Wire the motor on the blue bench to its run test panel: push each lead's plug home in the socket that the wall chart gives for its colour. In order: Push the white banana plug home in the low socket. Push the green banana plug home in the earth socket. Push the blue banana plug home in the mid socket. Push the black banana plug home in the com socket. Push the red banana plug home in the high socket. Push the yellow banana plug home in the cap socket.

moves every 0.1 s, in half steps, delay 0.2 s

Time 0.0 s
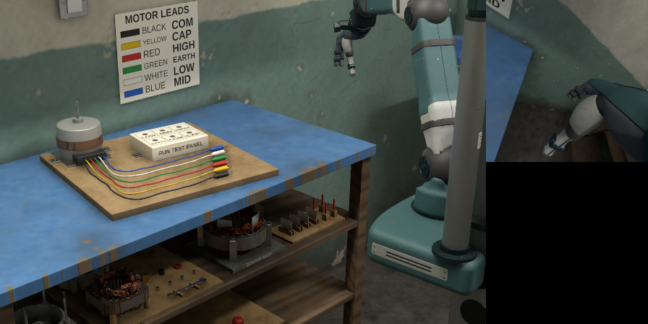C521 R576639805501600500476500597096t515488623i521606624m504606625e607578692

hold
B500500502
B500500507
B500500515
B500500522
B500500529
R499500498 B500500536
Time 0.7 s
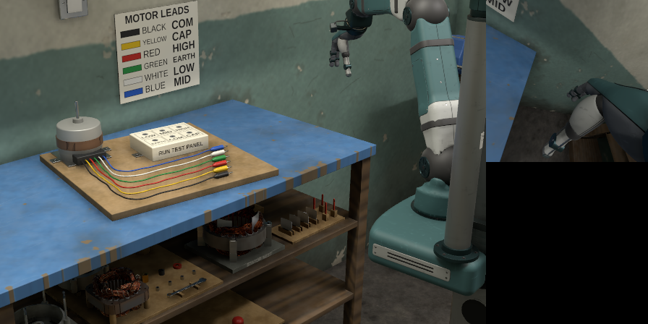C521 R572639803501600500473500596096t515488623i521606624m504606625e606578691

R497500499 B500500543
B500500550
B500500556
B500500561
B500500565
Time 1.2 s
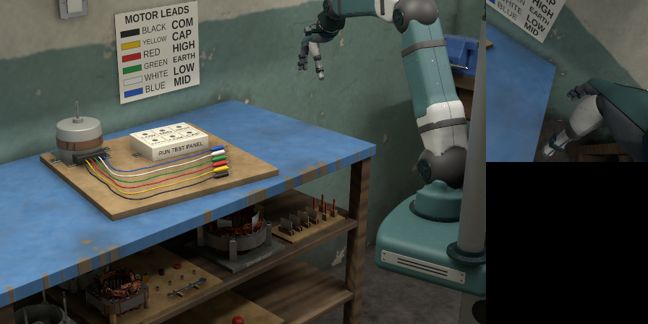C521 R548639793501600500458500591096t515488623i521606624m504606625e599578688

R499500498 B500500570
B500500574
B500500578
B500500581
B500500583
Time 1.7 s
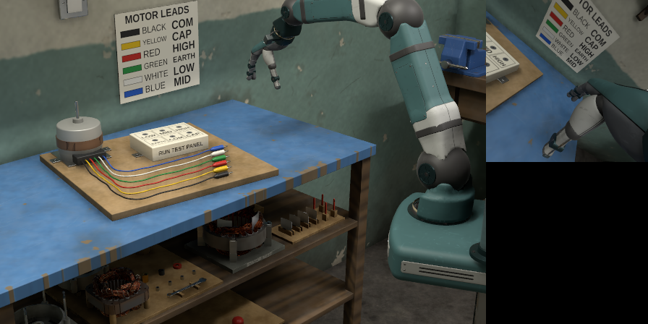C521 R513639768501600501437500578096t515488623i521606624m504606625e589578679

B500500584
B500500586
R499500498 B500500586
B500500586
B500500586
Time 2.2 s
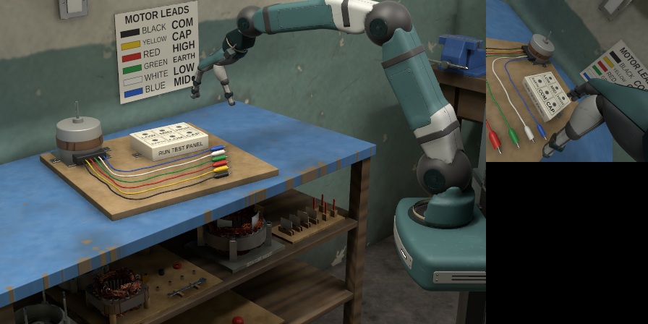C521 R480639727500600501416500554096t515488623i521606624m504606625e580578666

B500500584
B500500581
B500500579
B500500577
B500500572
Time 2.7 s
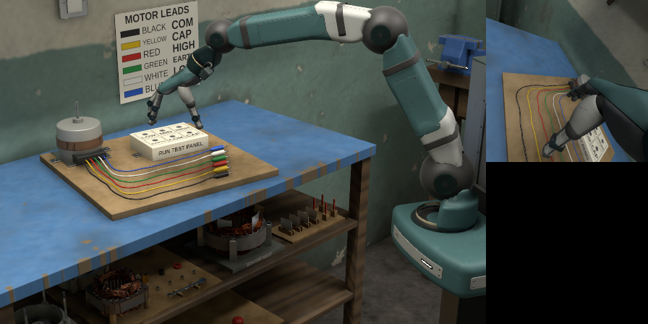C521 R462639678500600501403500526096t515488623i521606624m504606625e576578651

B500500567
B500500562
R500500500 B500500557
B500500551
R499500503 B500500545
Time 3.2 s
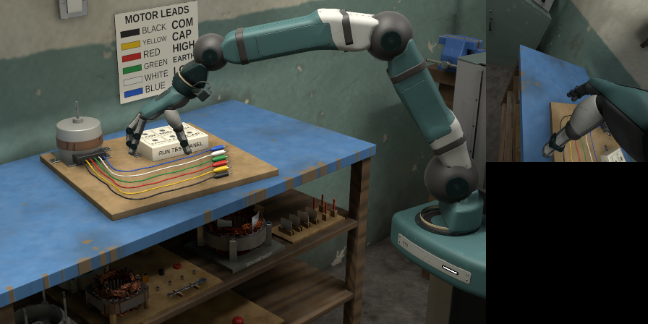C521 R458639635500600501400500501096t515488623i521606624m504606625e575578637

B500500539
B500500532
B500500524
B500500517
R499500503 B500500510
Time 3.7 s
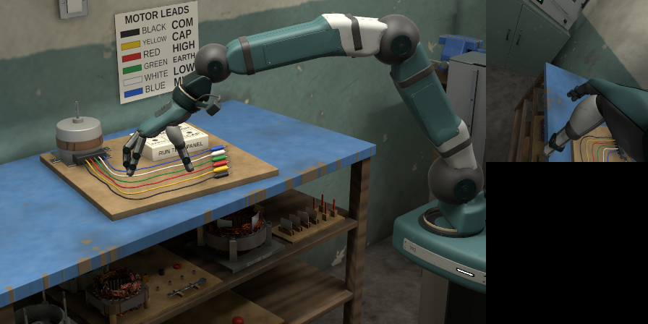C521 R461639611500600501401500486096t515488623i521606624m504606625e577578629

hold
hold
hold
B502500499
B508500495
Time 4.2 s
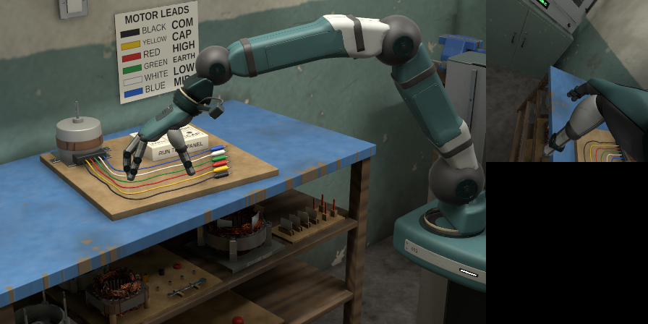C521 R462639607500600501401500484096t515488623i521606624m504606625e577578628

B518500489
B530499481
B540499475
R498502501 B549499470
B556498466
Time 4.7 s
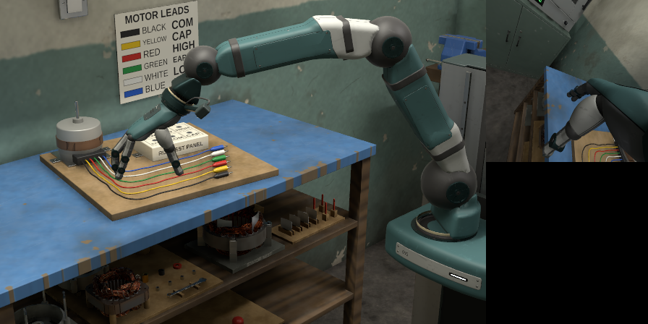C521 R456638608500600501401500487096t515488623i521606624m504606625e572578625

R498500501 B562498461
B566498460
B569497458
B569497457
R499500503 B566497460
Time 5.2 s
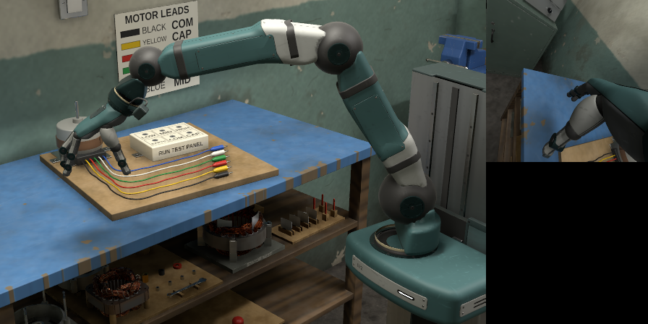C521 R427639611500600501400500502096t515488623i521606624m504606625e547578612

B562498463
B557498466
B551498469
B542499474
R503498501 B532499482
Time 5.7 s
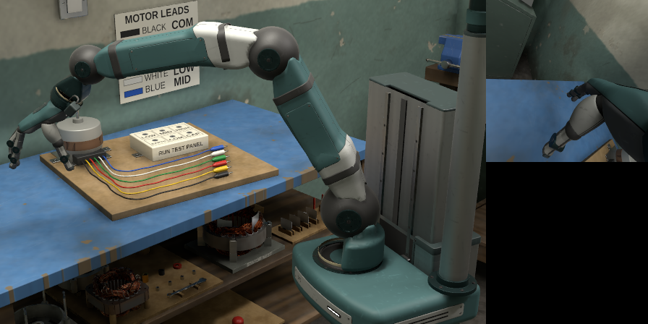C521 R398639619500600501401500516096t515488623i521606624m504606625e517578603

B521499488
R502498499 B510500494
hold
hold
hold
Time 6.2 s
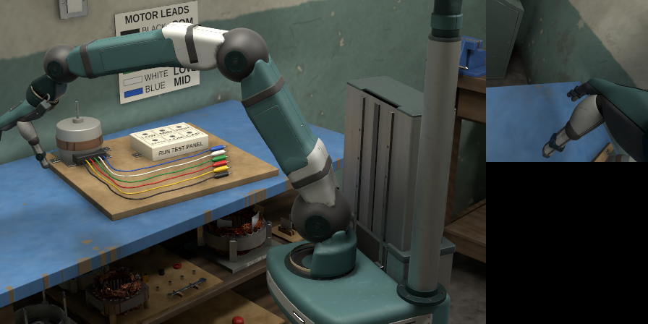C521 R388639622500600501402500521096t515488623i521606624m504606625e503578600

hold
B500500500
Ri501500500
Rm501500500
Ri502500500m502500500
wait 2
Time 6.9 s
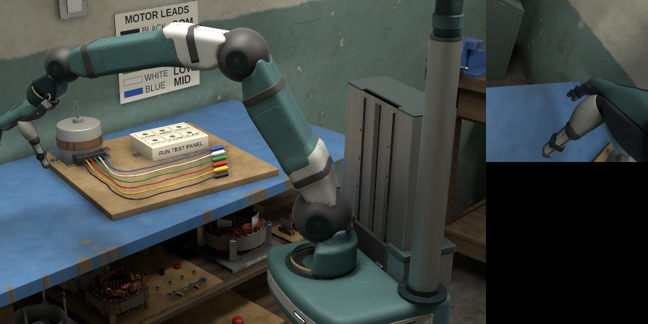C521 R388639622500600501402500521096t515488623i522605624m505606625e503578600

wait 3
R507500514500502500500t500509501i501488501m500491500
R514502531500506500500t500511501i501485501m500488500
R524506555500510500500t500514501i500487500m500488500
R533508573500514500500t500512500i500489500m500488500
R541506589500518500500t500512500i500488500m500488500
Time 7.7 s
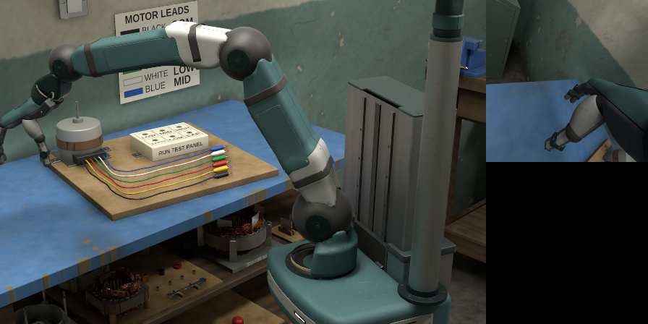C521 R390639627500600501403500524083t515497624i524593626m506597625e504578600

R545508598500520500500t500512500i500487500m500488500
R550510602500520500500t500512500i500488500m500488500
R554510602502520499500t500511500i500488500m501488500
R556508602502520499500t500510500i500488500m501488500
R560508600502520499500t500509500i500488500m500488500
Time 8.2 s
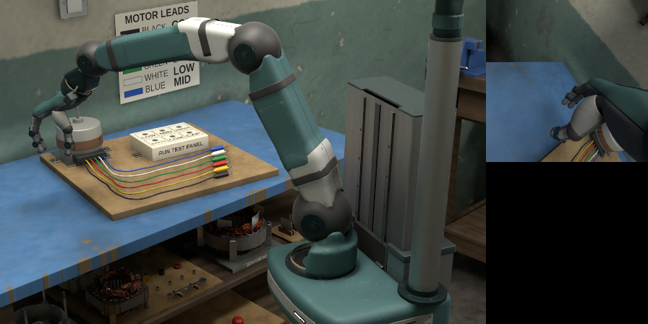C521 R401641650500600501408500540047t515515624i524575625m506579625e508577605

R563508598500520500500t500510500i500494500m500488500
R566508594500520500500t500510500i500496500m500494500
R570510593500520500500t500504500m500496500
R571508592502520499500t500504500
R577508589502520499500t500504499i499497499m500496499
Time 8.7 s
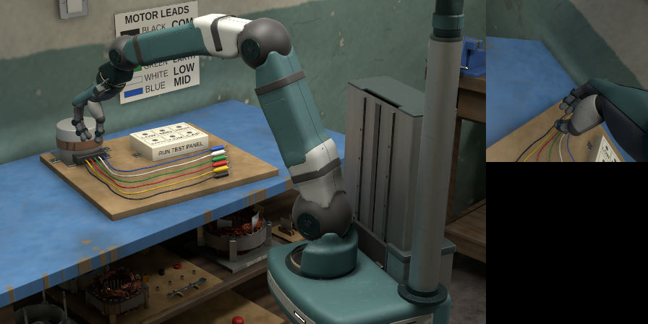C521 R417644675501600501417500556019t515529625i524563626m507563626e513576610

R579508585500520500500t500501500i500499500m500499500
R582508582500522500500t500501500
R584506581500522500500i500501500
R588506576502520499500i500501500
R593506572502520499500
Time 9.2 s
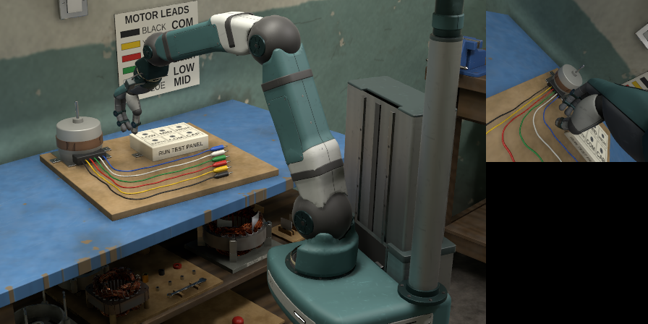C521 R437646697501600501430500571014t515532624i524561625m507561625e518575615

R595506568501520497500
R598504565499522498500
R600504559500522500500
R602504556502522499500
R602506556502520499500
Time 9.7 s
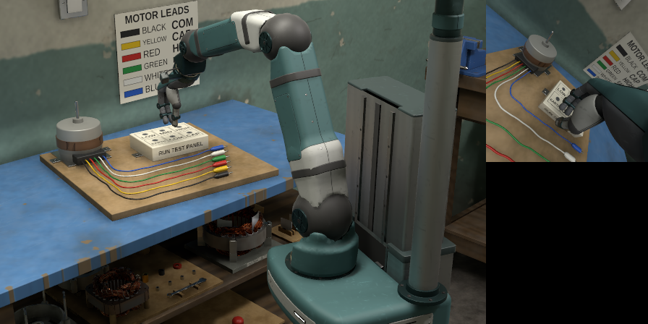C521 R458647713502600501443500582015t515532624i524562625m507561626e523575618

R598510556501520497500
R585524549499518498500
R566538536500514500500
R540540520
R518530509502502499500
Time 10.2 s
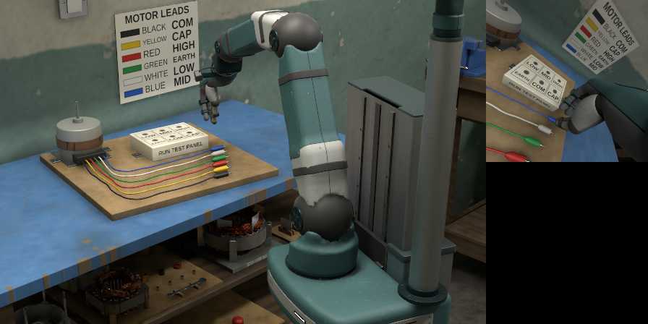C521 R484651727502600500461500592015t515532624i524562625m507561626e528576622

R505518502
R503510501
hold
hold
R500500500
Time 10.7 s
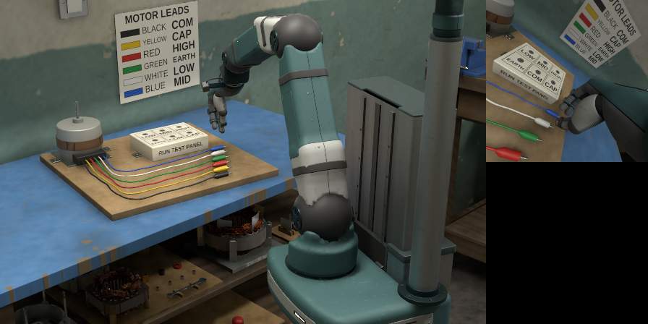C521 R487657729502600501463500593015t515532624i524562625m507561626e529577625

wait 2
R497514495
R494532492500498500500
R492546488
R491550487500498500500
R495546489
R497540495
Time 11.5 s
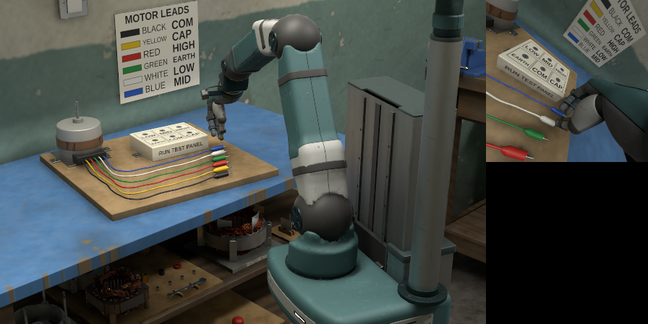C521 R486663728502600501462500592015t515532624i524562625m507561626e528577625

R499534498
R499526498
R500516500
R500506500
hold
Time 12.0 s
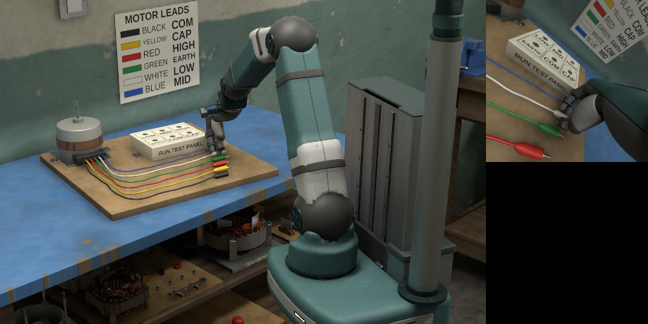C521 R485673726502600501461500592014t515532624i524562625m506561625e527579628

Rt500505500i500495500m500501500
R500504500497500499500t500501500
Ri500495500
Ri500494500
hold
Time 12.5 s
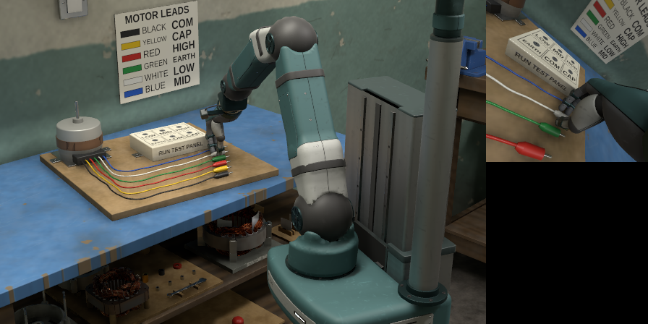C521 R485673726502600501461500592012t515533625i524559626m506561625e527579628

Rt500503499i500499499
Rt501513497i499496498m500497499
Rt502522492i498492496m499492497
Rt503527489i497487494m499490495
Rt503525490
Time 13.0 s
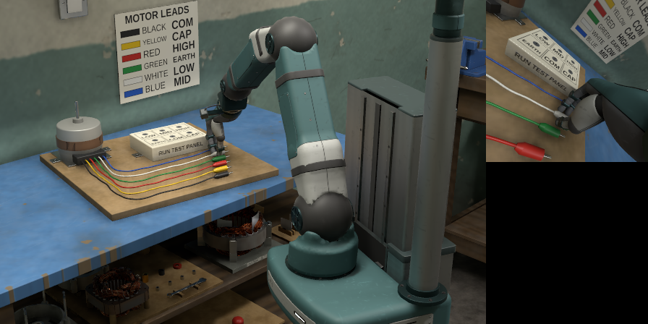C521 R485673727502600501461500592010t515533624i524556626m506560624e527579628

Ri497486494m500490495
Rm500490496
R500504500
hold
hold
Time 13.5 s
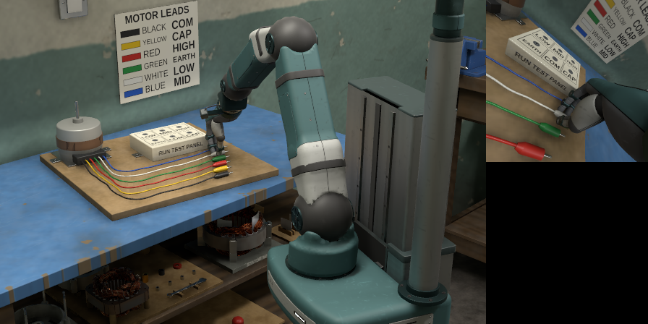C521 R485673726502600501461500592006t515535624i525555625m507559624e527579628

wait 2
R500488500501504502500
R500470500502508508500
R502444499505514513500
R499426498505520518500
R486422503508528529500
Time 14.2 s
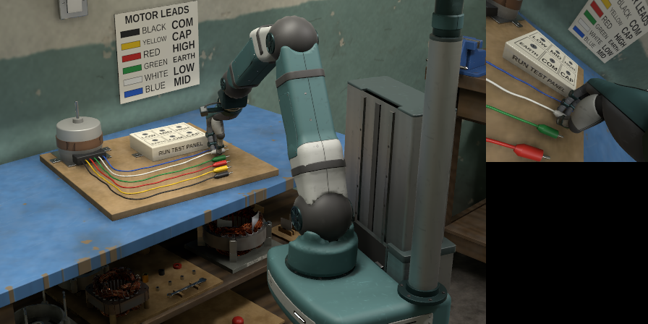C521 R485671727500600501464499593006t515535624i525555625m507559624e527578627

R471430508510534542500t504525490
R453454513512536550500
R441478517511534557500
R435492517508532561500
R434496516506530564500
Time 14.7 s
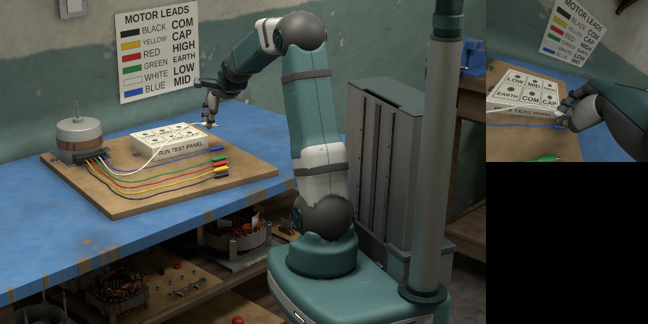C521 R479653728471595513492485598006t515535624i525555625m507559624e530574619

R432498517505526567500
R433500518504522570500
R433500518501518569500
R433498518500514570500
R431500519498510571500
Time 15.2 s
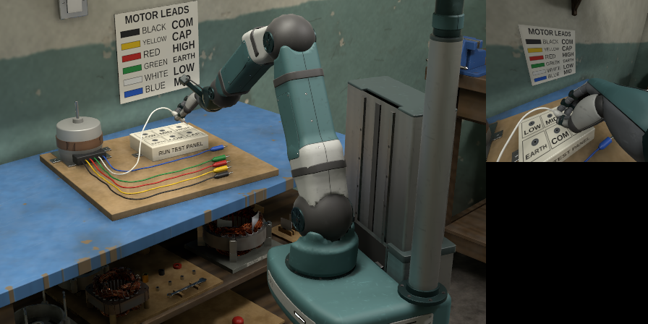C521 R460651734429563530527486595006t515535624i525555625m507559624e525577624

R433504518497506569500t505525490
R445520515497504560500
R459536512497502547500
R477540507498500526500
R492534502
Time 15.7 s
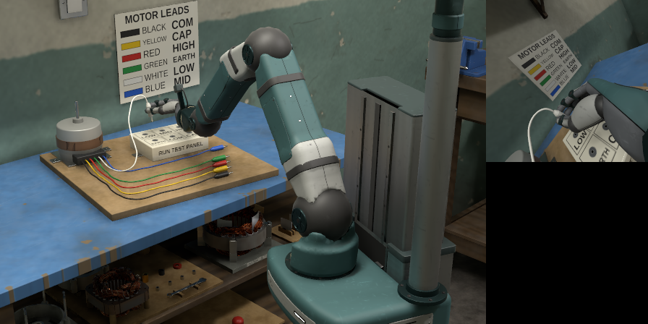C521 R442650739408513536537509592006t516535624i525555625m507559624e514586635

R502518499
R502508499
hold
hold
hold
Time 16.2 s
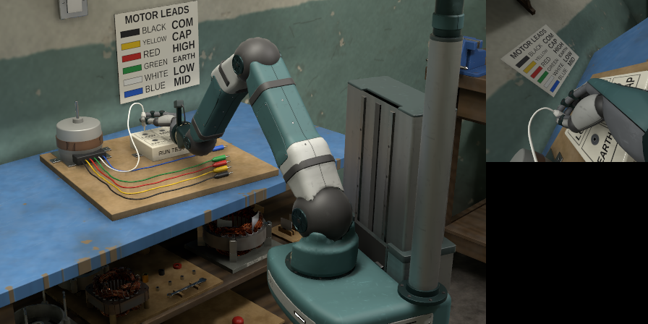C521 R439656740407503536536514592006t516535624i525555625m507559624e510592641

R501504502496500500500
R501508502490502503500
R501508502
R501508502
R500508500499500498500
R500508500
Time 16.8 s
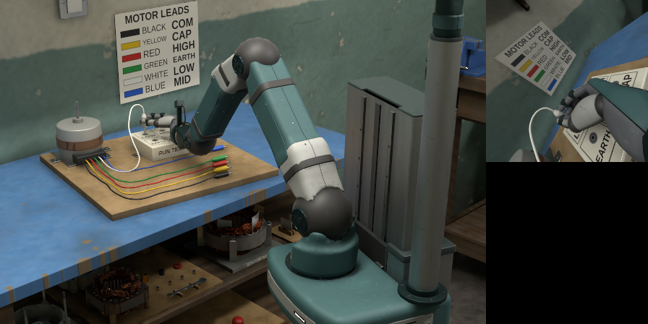C521 R439658740407503536536519591006t516535624i525555625m507559624e510592641

R500512500
R500518500
R500516500
hold
hold
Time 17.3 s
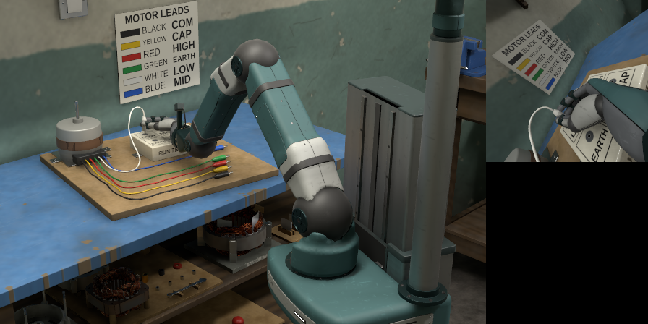C521 R439660740407504536536518591006t517535624i526555625m507558624e509593642

R500504500t503519493i496489496m499492497
R500500500500500500500t501507498i498496499m500497499
R497496499504500500500t500499500i500501500m500501500
R497490499510498497500t500497500i501503500m500503500
R496480497515498495500t500496500i501505500m500505500
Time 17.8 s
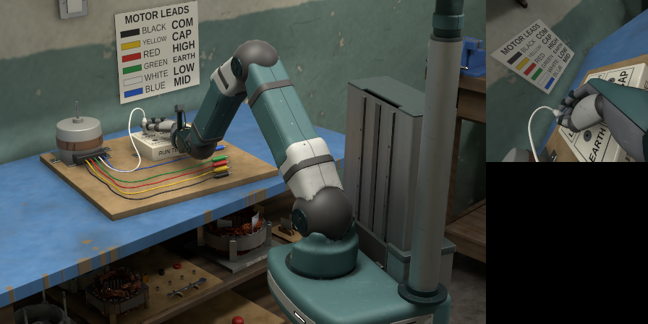C521 R439661740407504536537518591007t517535624i525556626m507558625e509593642

R495474496521498494500i501504500
R495478496520498494500i500505500m500501500
R496486497515498495500t499499500i499503500
R497492499i498502500m499500500
hold
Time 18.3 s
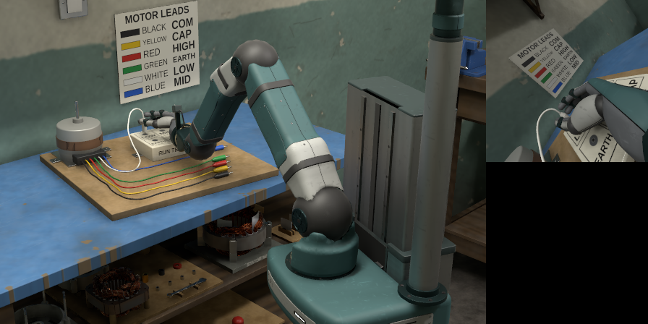C521 R438656740407504536536504593017t516531625i526561626m507563625e509593642

R500500500
Rt499506500i499494500m500496501
hold
R500500500500500500500i500494500m500495500
Rt500505500i500493500m500499500
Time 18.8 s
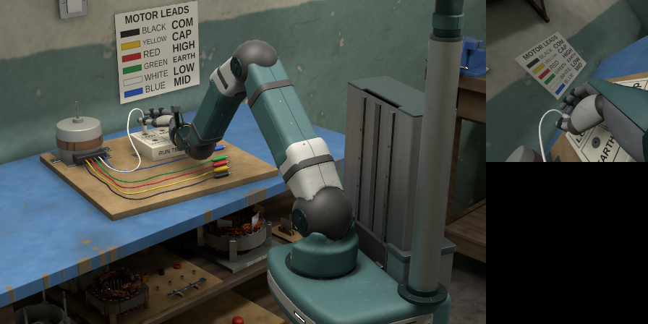C521 R438655739407504536536500593018t516530625i524563626m506563625e509593642

Rt500505500i500494500
Rt500505500i500494500
Rt500504499i499496499m500496499
Rt501511496i498493497m499492497
Rt502518493i497490496m499488496
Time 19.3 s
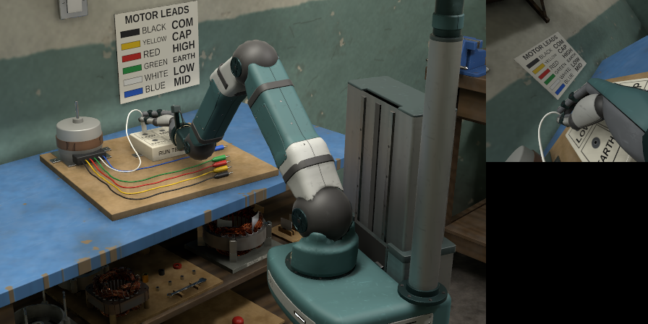C521 R438655739407504536536500593004t515538625i524553626m507561626e509593642

Rt502519492i498490496m499488495
Rt502519492
R500506500t502521492i498490496m499488495
R500510500t502523490i497489495m499487494
R500514500t502525489i496489495
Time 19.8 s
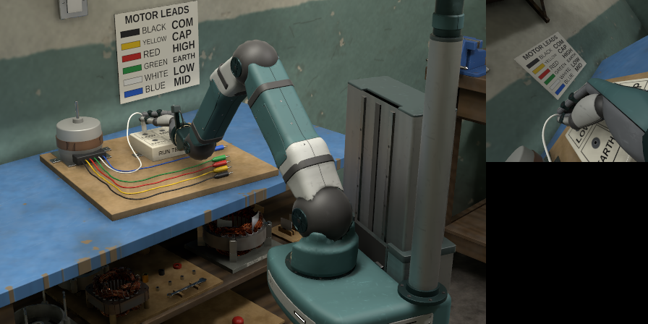C521 R438655740407504536536500593000t516539624i524550625m507559626e509593642

R499518498
R499522498
R497526499
R498528501m498486493
R497528499
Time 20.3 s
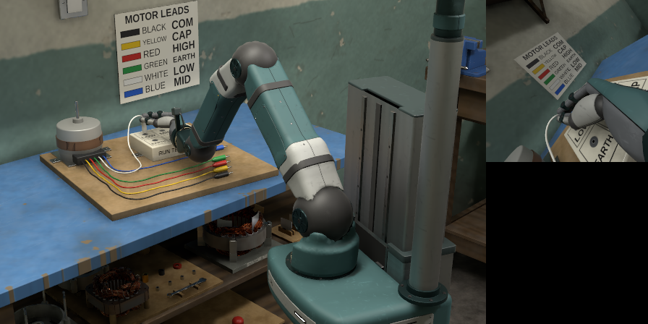C521 R438656739407502536536499593000t516540624i523550625m507559626e508594643

R497526499
R497526499
hold
hold
R498514501497500499500t501523490
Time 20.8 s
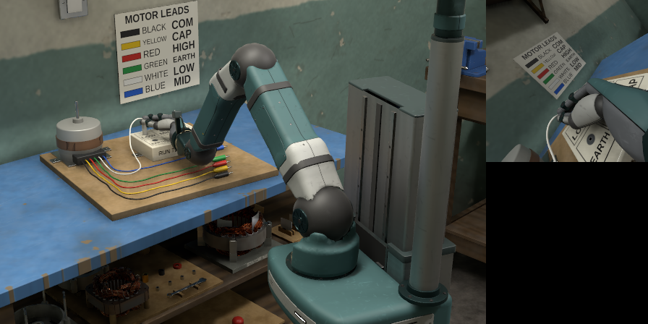C521 R438658739407502536536499593000t517540624i523550625m507559626e508596644

R502504499500500500500t500515493i499494497m499490495
R512498494500502500500t499501498i500505500m499498498
R526492489498502496500t498494500i500509500m500500499
R542482481499504485500t499490501i500511500m500503499
R553474475502504472500i500509500m500504500
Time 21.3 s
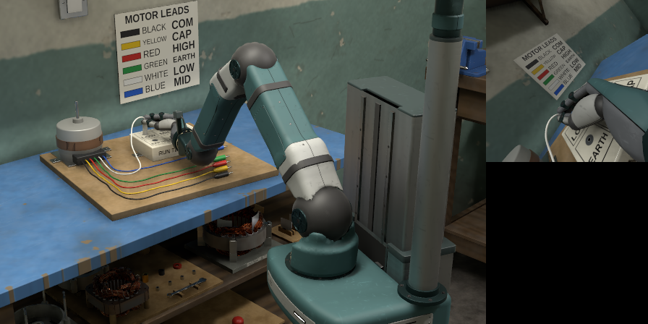C521 R439658739407501536536498593000t516540624i524552625m507560626e509595643

R553470475501502454500i500505500
R547470478499500440500t500498500i500501500
R545472477497494432500
R545474477496490430500
R545476477496486430500
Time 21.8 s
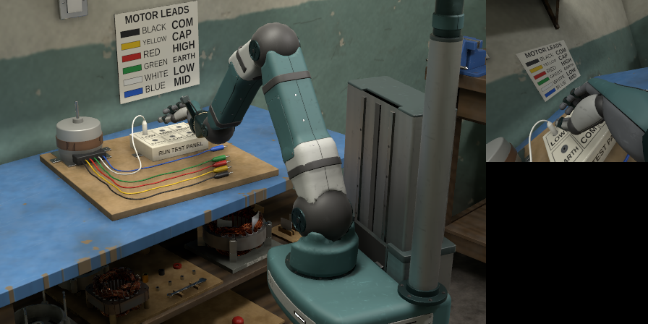C521 R452652734413530539536486592016t515531625i524563625m506562625e519582632

R547480478494482431500
R549488477493480434500
R551498476490476436500
R551506476488472437500
R553510475487468439500
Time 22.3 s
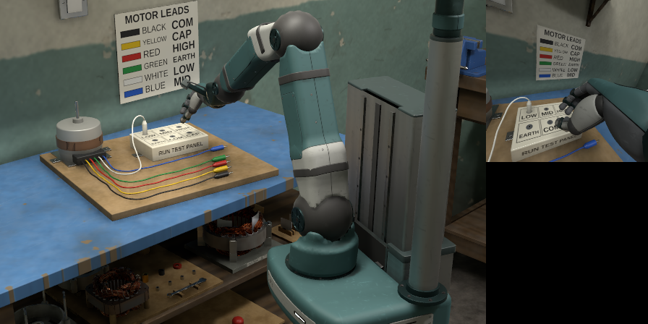C521 R467649727447581525507475596016t515531624i524562625m506562625e528574617

R554514475486466442500
R554518475486464446500
R545530479486466455500
R536540486488474468500
R519540493493486481500
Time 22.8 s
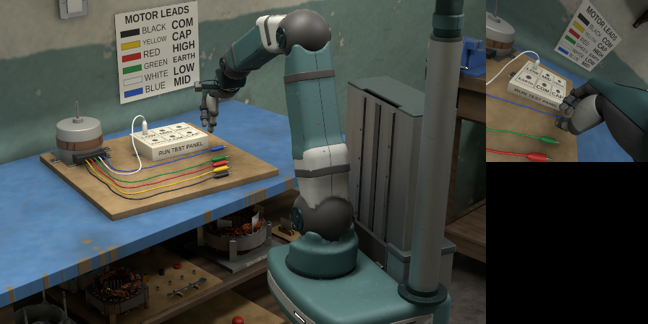C521 R482654719492599506468492594016t515531624i524562625m506562625e531572614

R507532496
R502520499
R501508502500500500500
hold
R500500500
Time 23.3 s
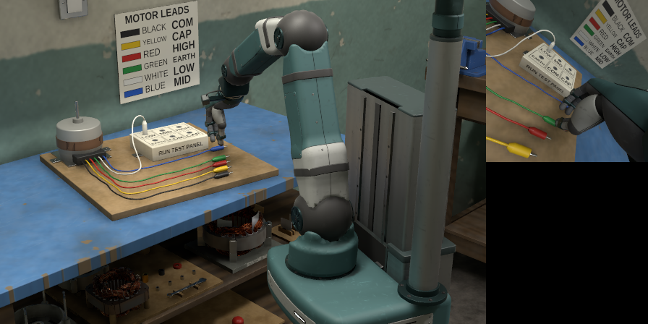C521 R486662717503600501459500591016t515531624i524562625m506562625e531573617

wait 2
R498516501
R497532499
R499544498
R499544498
R500538500
